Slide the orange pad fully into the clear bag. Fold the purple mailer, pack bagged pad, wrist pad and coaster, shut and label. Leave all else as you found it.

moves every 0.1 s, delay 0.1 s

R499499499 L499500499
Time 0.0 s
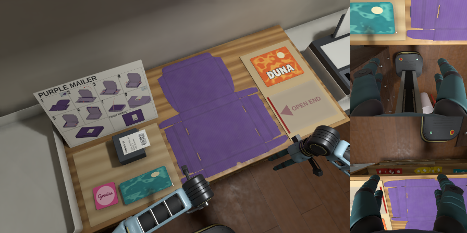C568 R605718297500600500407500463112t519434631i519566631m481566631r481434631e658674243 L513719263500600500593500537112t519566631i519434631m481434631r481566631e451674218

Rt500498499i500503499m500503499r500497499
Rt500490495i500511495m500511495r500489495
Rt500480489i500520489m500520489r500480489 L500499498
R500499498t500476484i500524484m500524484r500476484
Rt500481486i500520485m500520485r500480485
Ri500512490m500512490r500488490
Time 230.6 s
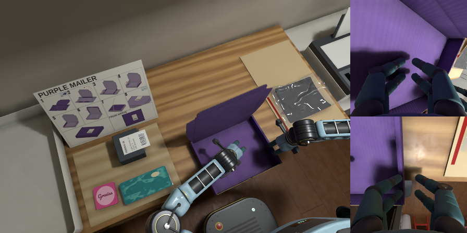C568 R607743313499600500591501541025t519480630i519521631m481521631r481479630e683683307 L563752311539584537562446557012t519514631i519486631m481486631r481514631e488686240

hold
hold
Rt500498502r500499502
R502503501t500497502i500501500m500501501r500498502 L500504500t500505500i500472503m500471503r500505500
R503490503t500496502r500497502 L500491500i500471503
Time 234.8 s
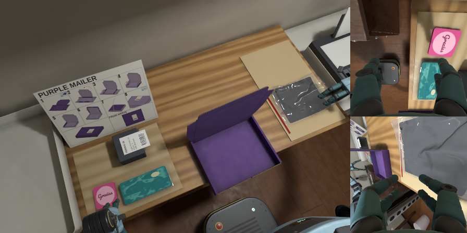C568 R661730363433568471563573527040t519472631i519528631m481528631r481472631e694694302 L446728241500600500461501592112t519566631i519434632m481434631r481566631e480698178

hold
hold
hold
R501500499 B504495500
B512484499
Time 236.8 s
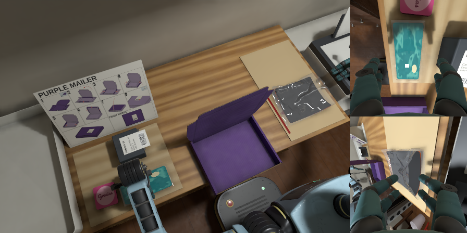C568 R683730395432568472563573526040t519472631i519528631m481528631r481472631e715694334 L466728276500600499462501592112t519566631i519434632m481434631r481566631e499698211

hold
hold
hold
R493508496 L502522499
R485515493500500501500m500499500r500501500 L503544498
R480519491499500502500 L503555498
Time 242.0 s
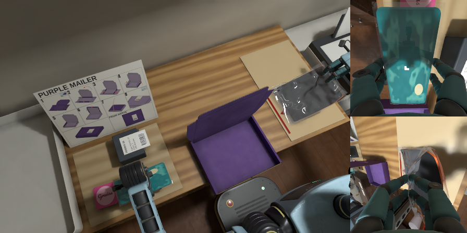C568 R656711381449583479577555531000t518496631i519507632m481506632r481494632e720688328 L467731275500600500462500593092t519553632i519445632m481445632r481553632e499699210

R479460480503500492500e486479506
R480460479503499493500e485479506
R481461478503499493500
R483463475503500493500
R485466473503500493500
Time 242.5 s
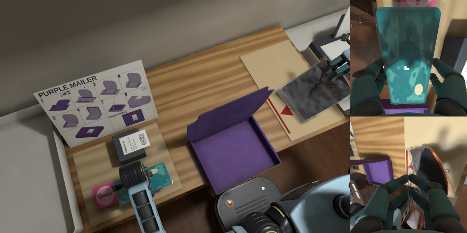C568 R647694373460590484583543534000t518496631i519507632m481506632r481494633e714679331 L467731275500600500462500593092t519553632i519445632m481445632r481553632e499699210

R489471469502500494500
R493476465502499495500
R497480462501499496500
R499482460501499497500
R500483460501499497500
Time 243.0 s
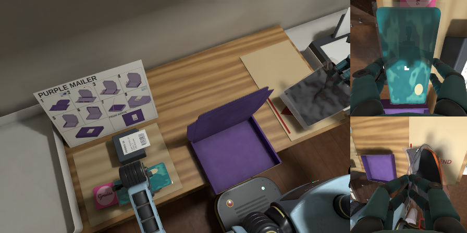C568 R642682360468594487587534536000t518496632i519507632m481506632r481494633e712673330 L466731275500600500462500593092t519553632i519445632m481445632r481553632e499699210

R501485461501498497500
R501489473
R501494485
L501499500
R501500499499500500500
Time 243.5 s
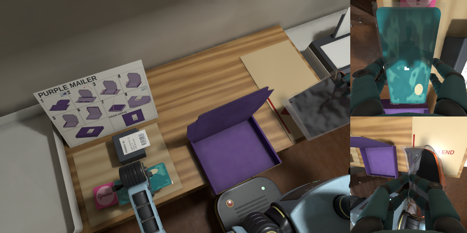C568 R642676346472595489587531538000t518496632i519507632m481505632r481494633e713671328 L466731275500600500462500593092t519553632i519445632m481445632r481553632e499699210

hold
hold
hold
hold
R502499499 L502499499
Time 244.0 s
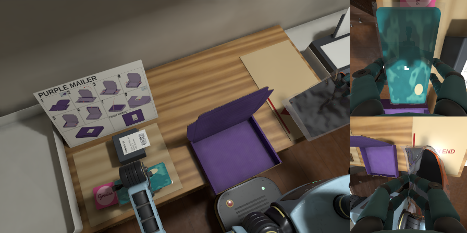C568 R642676346472595488587531538000t518496632i519507632m481505632r481494633e713671328 L466731275500600500462500593092t519553632i519445632m481445632r481553632e499699210

hold
hold
R502500499
hold
hold
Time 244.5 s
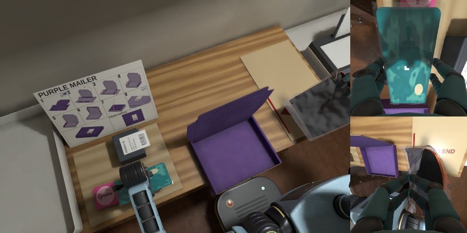C568 R642676346472595488587531538000t518496632i519507632m481505632r481494633e713671328 L467731275500600500462500593092t519553632i519445632m481445632r481553632e499699210

hold
hold
hold
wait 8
R483500491e492491501
R466501483
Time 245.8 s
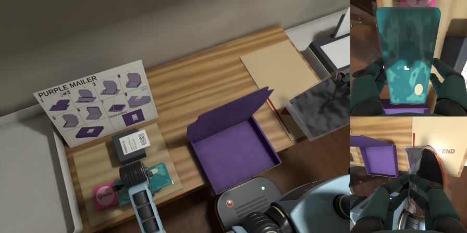C568 R642676346472595488587531538000t518496632i519507632m481505632r481494633e713671328 L467731275500600500462500593092t519553632i519445632m481445632r481553632e499699210

R452501477501500499500
R448502475 L500499499
R447502474
R448502474500499500500e465480506
R448502474e462480504
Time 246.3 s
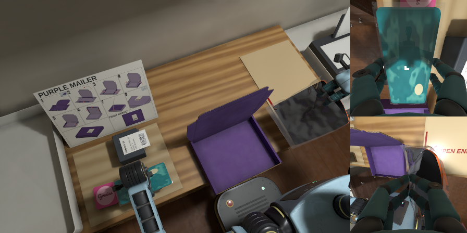C568 R622677337473596488588529538000t518496632i519507632m481505632r481494633e703664331 L467731275500600500462500593092t519553632i519445632m481445632r481553632e499699210

R448502474e460481502 L503499500
R447502474500500500500e457483501 L510499503500499500500
R447501474e455484500 L519498507
R448502474e454485498 L525497510500498500500
R449504475501499501500e453488496 L528497511
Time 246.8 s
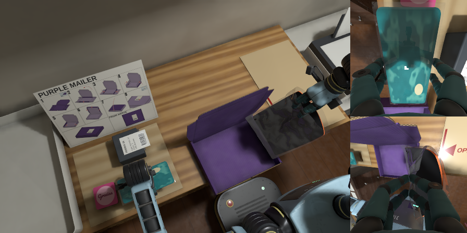C568 R599678327475596488588528539000t518496632i519507632m481505632r481494633e685656332 L470731277500600500462500592092t519553632i519445632m481445632r481553632e499699210

R451506476e455491494 L528498510
R454508477e457493493 L528498510500499500500
R458509479500500501500e461495492 L525498509
R461510481 L521498507
R462511482 L513498504500499499500
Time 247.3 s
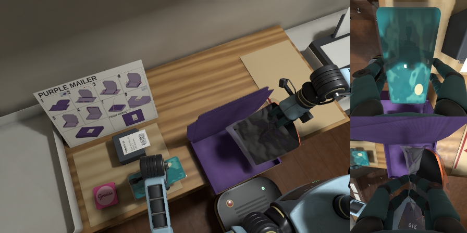C568 R579681318476596489588527540000t518496632i519507632m481505632r481494633e667652330 L481730281499600500460500592092t519553632i519445632m481445632r481553632e499698210

R463512482 L507498502
R463513481
R463513482
R466515483
R471517485
